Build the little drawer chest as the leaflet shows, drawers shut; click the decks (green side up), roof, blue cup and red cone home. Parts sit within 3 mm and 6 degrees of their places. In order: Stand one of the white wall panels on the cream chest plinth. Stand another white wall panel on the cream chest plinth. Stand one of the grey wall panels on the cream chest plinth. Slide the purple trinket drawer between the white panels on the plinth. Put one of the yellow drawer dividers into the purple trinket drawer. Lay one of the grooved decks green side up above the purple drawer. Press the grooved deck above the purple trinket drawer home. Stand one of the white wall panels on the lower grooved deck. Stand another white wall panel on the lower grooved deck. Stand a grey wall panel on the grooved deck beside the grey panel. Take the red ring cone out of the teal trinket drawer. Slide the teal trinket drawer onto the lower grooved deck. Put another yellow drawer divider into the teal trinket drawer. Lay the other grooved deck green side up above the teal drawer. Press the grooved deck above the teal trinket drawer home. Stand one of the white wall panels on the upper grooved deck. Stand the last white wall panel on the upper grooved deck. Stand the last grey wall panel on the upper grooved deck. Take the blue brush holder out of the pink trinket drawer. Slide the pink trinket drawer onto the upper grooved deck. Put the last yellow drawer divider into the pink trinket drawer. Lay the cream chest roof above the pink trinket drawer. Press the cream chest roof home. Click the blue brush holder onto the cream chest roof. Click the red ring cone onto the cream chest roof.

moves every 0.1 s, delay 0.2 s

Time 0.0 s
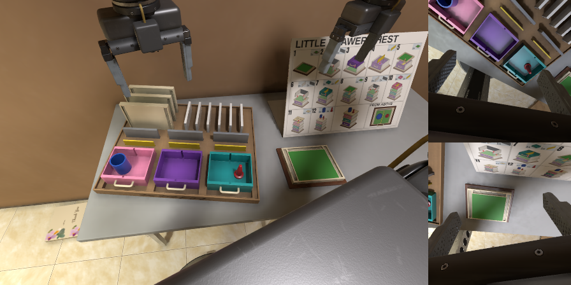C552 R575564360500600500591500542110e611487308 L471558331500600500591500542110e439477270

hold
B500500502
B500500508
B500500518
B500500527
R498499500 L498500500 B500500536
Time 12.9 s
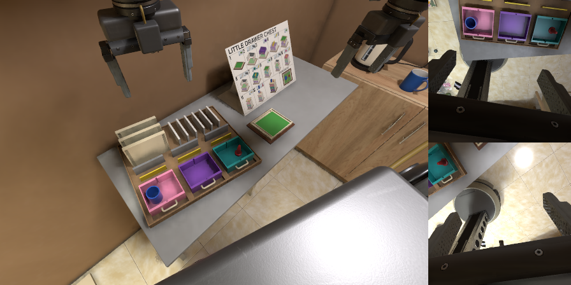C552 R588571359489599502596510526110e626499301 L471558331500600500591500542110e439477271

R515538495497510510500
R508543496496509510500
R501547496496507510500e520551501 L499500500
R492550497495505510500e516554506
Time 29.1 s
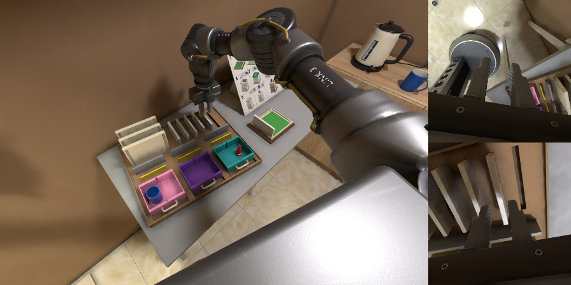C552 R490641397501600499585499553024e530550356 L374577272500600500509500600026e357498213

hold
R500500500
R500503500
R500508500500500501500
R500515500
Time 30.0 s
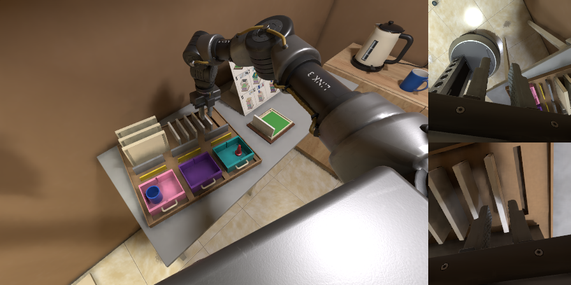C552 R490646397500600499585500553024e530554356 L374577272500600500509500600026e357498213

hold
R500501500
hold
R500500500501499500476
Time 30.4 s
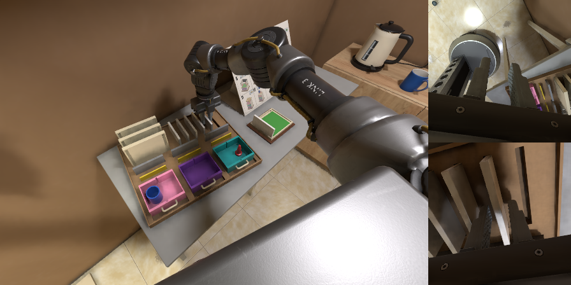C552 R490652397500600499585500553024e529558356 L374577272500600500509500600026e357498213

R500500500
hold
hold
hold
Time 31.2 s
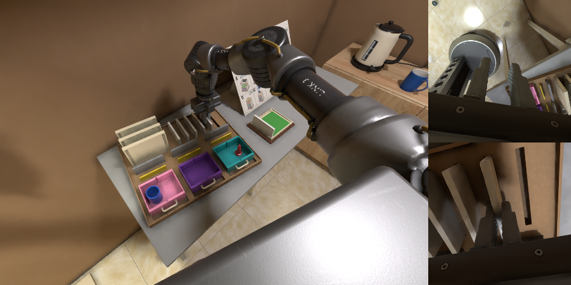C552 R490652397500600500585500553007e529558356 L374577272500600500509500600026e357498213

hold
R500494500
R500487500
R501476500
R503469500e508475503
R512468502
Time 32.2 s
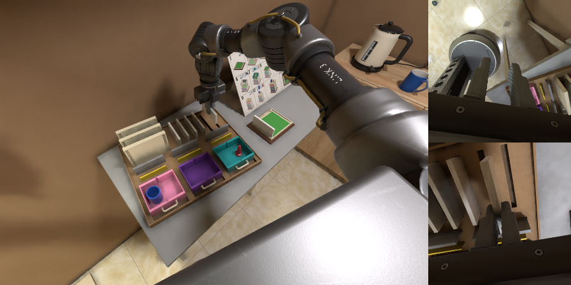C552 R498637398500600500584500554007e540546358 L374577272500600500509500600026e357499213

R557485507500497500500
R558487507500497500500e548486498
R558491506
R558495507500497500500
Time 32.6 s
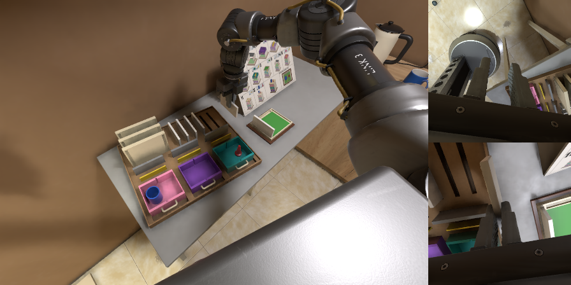C552 R517632401500600500582500557007e555542359 L374577272500600500509500600026e357499213

R559500507500497500500
R559505507499497499500
R560509507500497499500
R557512507e528505493
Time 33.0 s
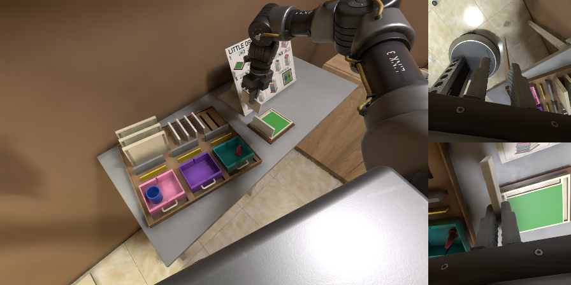C552 R540631403500600500580500560007e573539357 L374577272500600500509500600026e357498213

R556515507500498500500e526509493
R552514507500497500500e522512494
R547515506
R534517505
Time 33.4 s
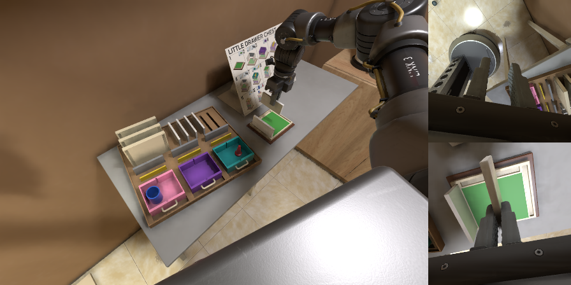C552 R566637406500600499577501563007e587544354 L374577272500600500509500600026e357499213

R523522502500499499500
R510521501e500517501
R502517500e499516500
R500509500
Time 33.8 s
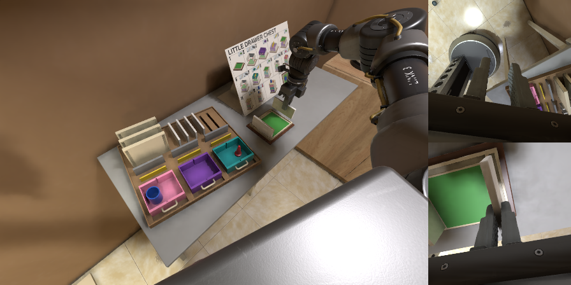C552 R575644407500600499576500565007e589548353 L374578272500600500509500600026e357499213

R500503500
hold
hold
hold
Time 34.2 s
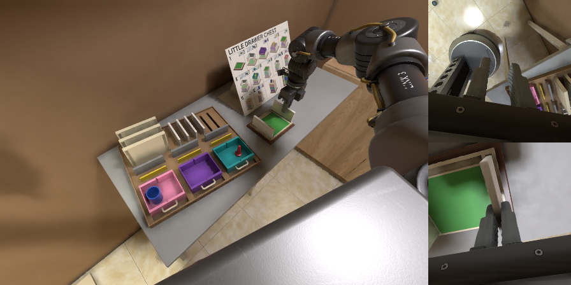C552 R576647407501600500576500565007e589552353 L374578272500600500509500600026e357499213

R499500500
R499503500501500501500
R500505500
R501506500
R500505500
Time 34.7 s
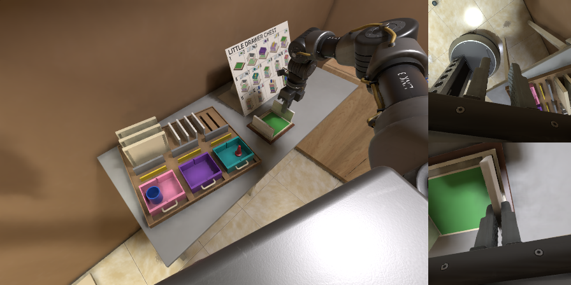C552 R576648408500600500576500565007e589552353 L374578272500600500509500600026e357499213

R499505500
R499504500
hold
R500500500
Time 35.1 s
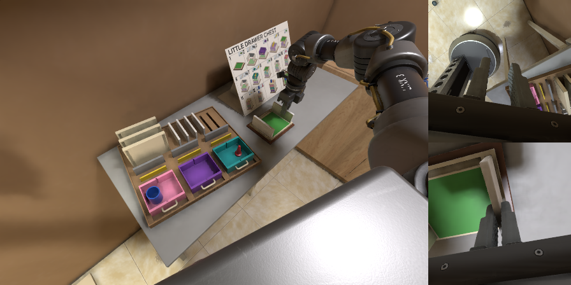C552 R576650408500600500576500565007e589554353 L374578272500600500509500600026e357499213

hold
hold
hold
hold
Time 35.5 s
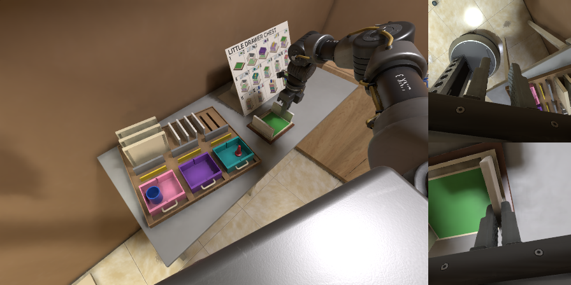C552 R576650408500600500576500565007e589554353 L374578272500600500509500600026e357499213

hold
R500500500500500500512
hold
hold
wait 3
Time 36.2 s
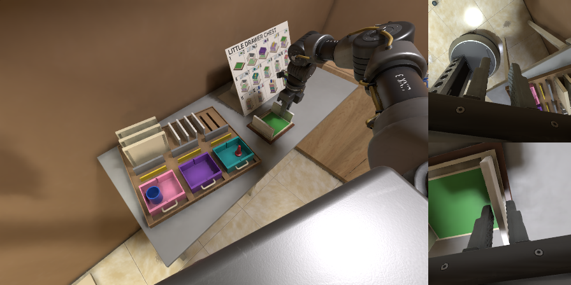C552 R575650408500600500576500565019e589554353 L374578272500600500509500600026e357499213

R500494500
R500487500
R500478500
R499474499500499500505
R494475497500496500500
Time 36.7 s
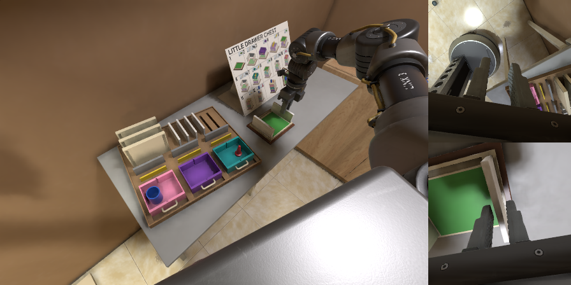C552 R576647408500600500576500565019e589553353 L374578272500600500509500600026e357499213

R488480495500493500500
R479488492499489500500
R473495490499485500500
R467499488500482500500
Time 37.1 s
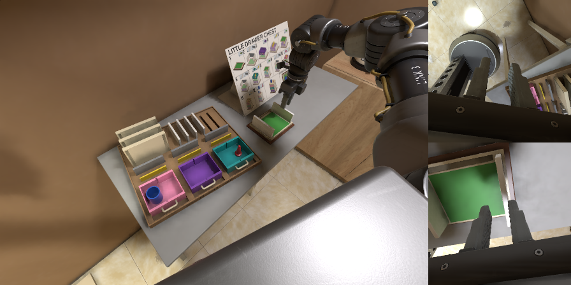C552 R571637406500600501570500571024e591546352 L374577272500600500509500600026e357499213

R465499488500481500500
R464498488500480500500e489494504
R464498487499480500500e485492505
R465499487500481500500
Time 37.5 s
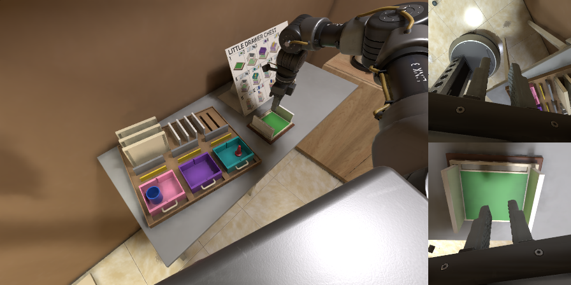C552 R558637401500600500550500587024e588545353 L374577272500600500509500600026e357499213

R464499487500480500500
R465499487500480500500
R464498487499480500500
R465498487499481500500
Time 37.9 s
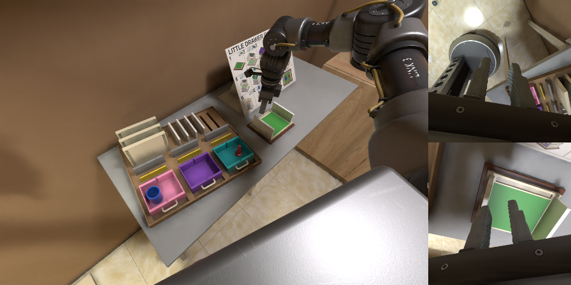C552 R546636397500600500528500596024e584543355 L374577272500600500509500600026e357499213

R464498487500480500500
R464499487500480501500
R464498487500480501500e476494504
R466499487500481500500
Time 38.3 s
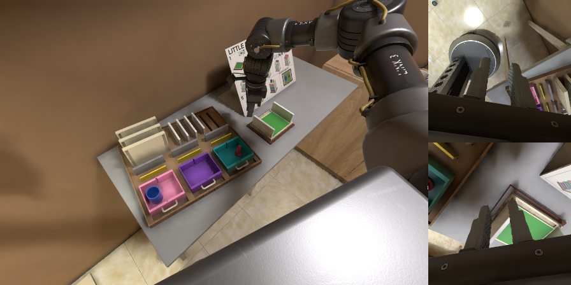C552 R530636391500600500498500600024e574541357 L374577272500600500509500600026e357499213

R465498487500480500500
R465499487500480500500
R465498488500481500500
R467499488500482500500
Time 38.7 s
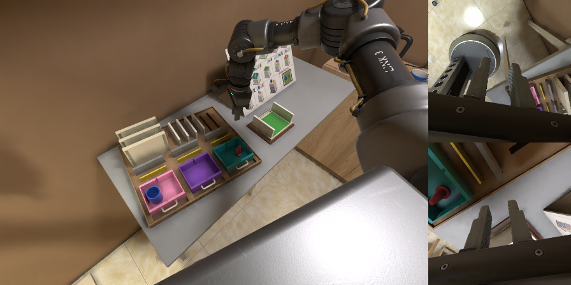C552 R516635386500600500471500596024e564540358 L374578272500600500509500600026e357499213

R470500489500484500500
R478507492500487500500
R486514495500492500500
R493518497e491509501
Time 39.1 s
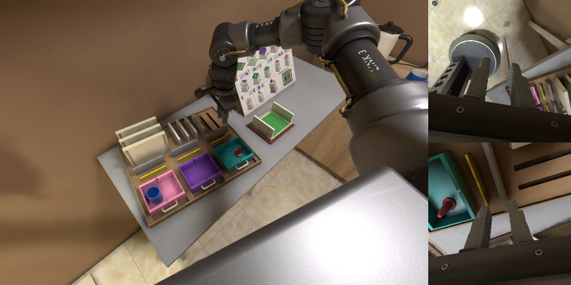C552 R505635383500600500452500588024e556539359 L374578272500600500509500600026e357499213

R498516499e494506500
R500509501e497502500
Re499502500
hold
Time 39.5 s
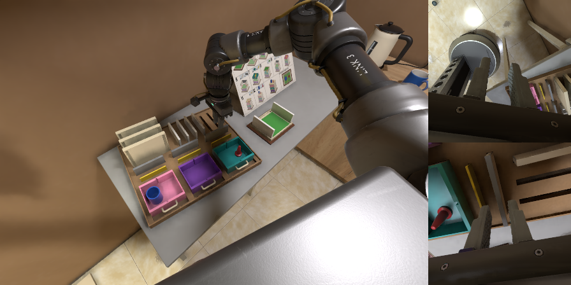C552 R502641382501600500448500585024e551542359 L374577272500600500509500600026e357498213

R501500499500499500500
hold
hold
R500505500
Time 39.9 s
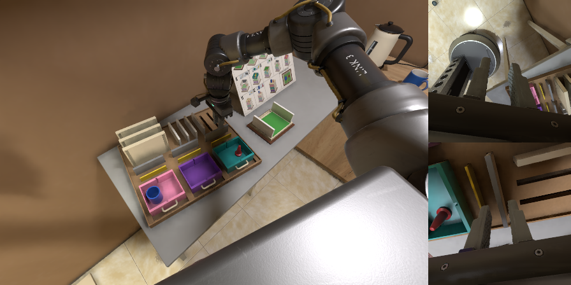C552 R502642382500600500447500585024e551542359 L374577272500600500509500600026e357499213

R500512500
R501520500
R501523500
R501521500
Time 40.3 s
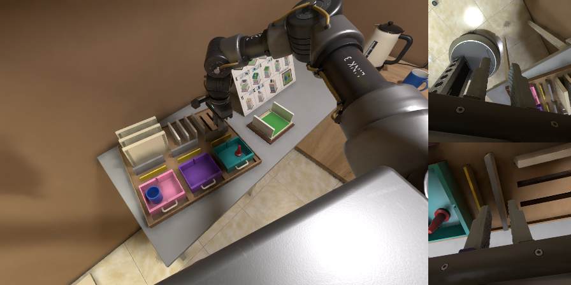C552 R502645382500600500447500585024e551544359 L374577272500600500509500600026e357499213

R500517500
R500509500
hold
hold
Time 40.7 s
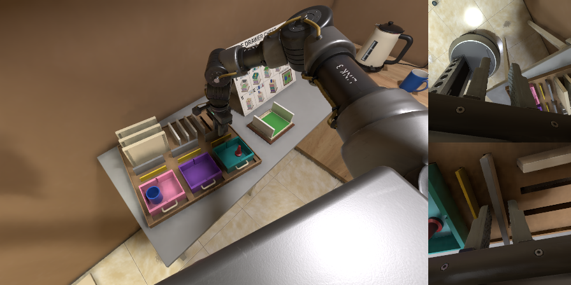C552 R503653382500600500447500585024e549550359 L374577272500600500509500600026e357499213

R500499500500500500476
R500500500
hold
hold
hold
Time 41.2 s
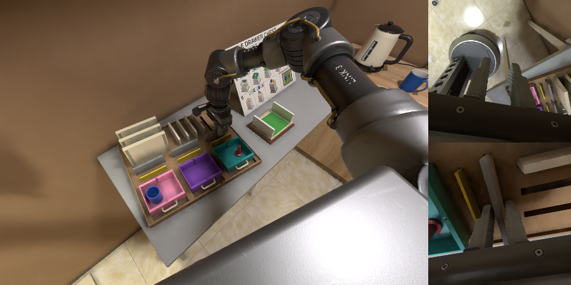C552 R503653382500600500447500585008e549550359 L374577272500600500509500600026e357499213

hold
R500494500
R500486500
R500474500
R501465500
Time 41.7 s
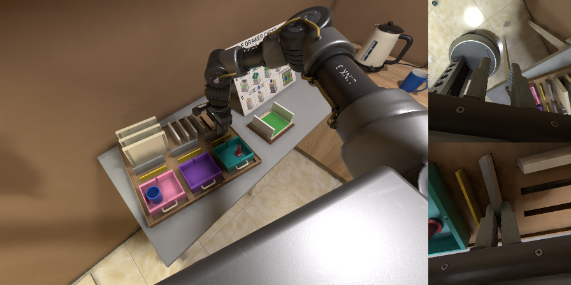C552 R502650382500600500447500585007e550549359 L374577272500600500509500600026e357499213

R501453500
R505447502499500500500e511463496
R517451509499499500500
R531460517499497500500
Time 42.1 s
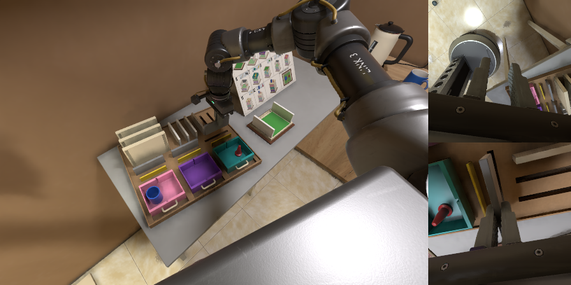C552 R503636382500600500447500585007e552541359 L374577272500600500509500600026e357499213

R545477524500496500500
R552490527500496500500
R555499529500496500500
R554500530500496500500
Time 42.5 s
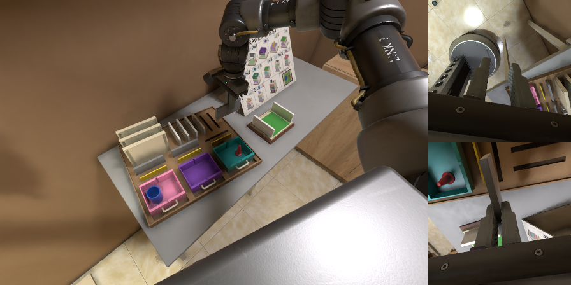C552 R516623389500600500444500583007e562531357 L374577272500600500509500600026e357499213

R553500529501496499500
R552500528501496499500
R551504527500496499500
R548511525500496500500
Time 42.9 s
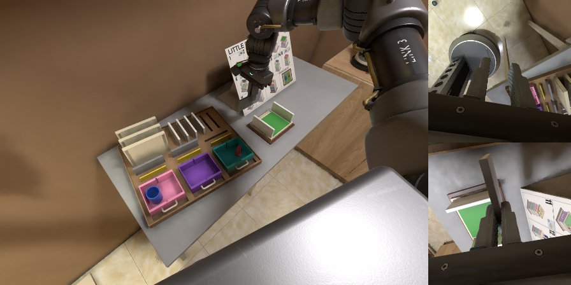C552 R537623400500600500439500579007e572531356 L374577272500600500509500600026e357499213

R536527519e509526502
R522541511501499500500e503535504
R509548505e499539504
R503544502e497532503
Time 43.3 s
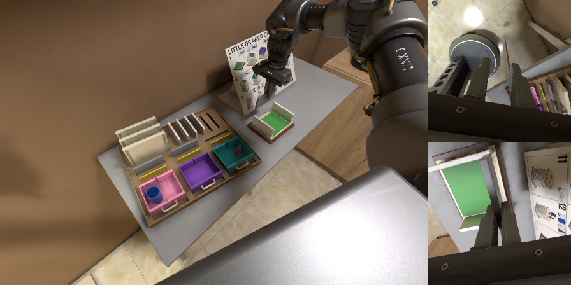C552 R553630409500600499436500577007e577536356 L374577272500600500509500600026e357499213

R499533500e497525503
R499520499
R499510499
R500504499
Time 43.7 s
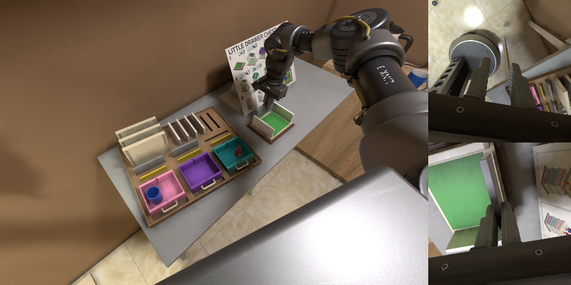C552 R555646409500600500435500576007e576551357 L374578272500600500509500600026e357499213

hold
hold
hold
R500500500
R500502500500499500500
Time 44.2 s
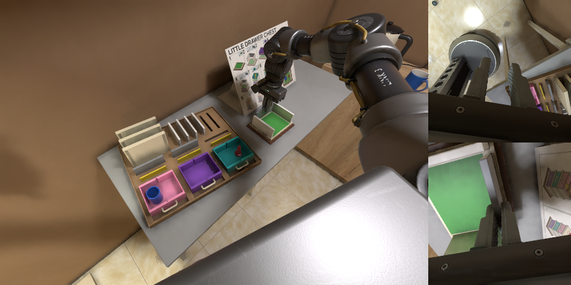C552 R555647409500600500436500576007e576552357 L374578272500600500509500600026e357499213

R500505500
R500506500
R500505500
R500504500
R500503500
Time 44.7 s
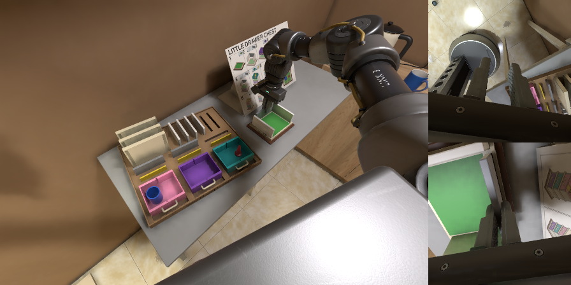C552 R555649409500600500435500576007e575553357 L374578272500600500509500600026e357499213

R500500500
hold
hold
hold
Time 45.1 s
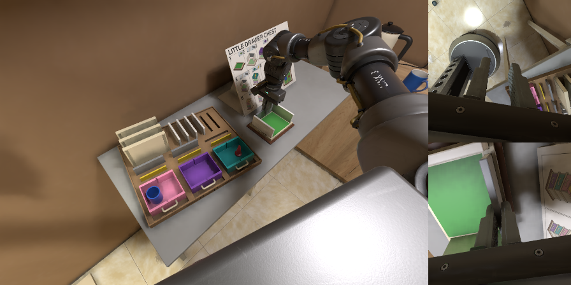C552 R555650410500600500435500576007e575553357 L374578272500600500509500600026e357499213

hold
hold
R500500500500500500512
hold
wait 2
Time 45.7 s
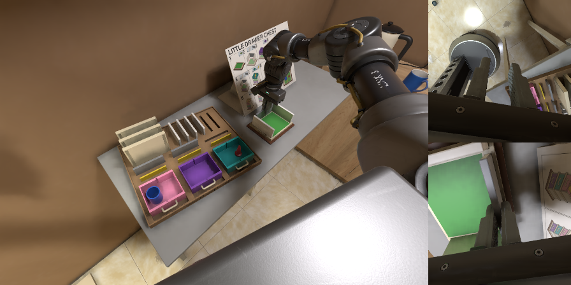C552 R555650410500600500435500576014e575553357 L374578272500600500509500600026e357499213

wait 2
R500494500
R500487500
R500478500
R499474498500500500505
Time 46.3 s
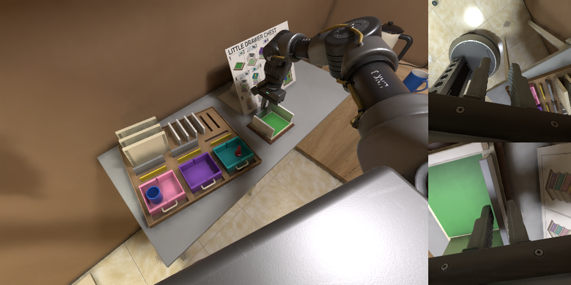C552 R555648410500600500435500576019e575552357 L374578272500600500509500600026e357499213

R495475493
R490480485
R481489475500501500500
R474495466499502500500
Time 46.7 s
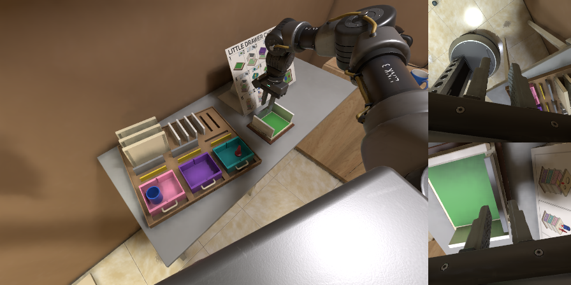C552 R554639408500600500435500576024e579546356 L374578272500600500509500600026e357499213

R469500459499503500500
R467500456
R466500454500502500500e502497499
R465500453500502500500
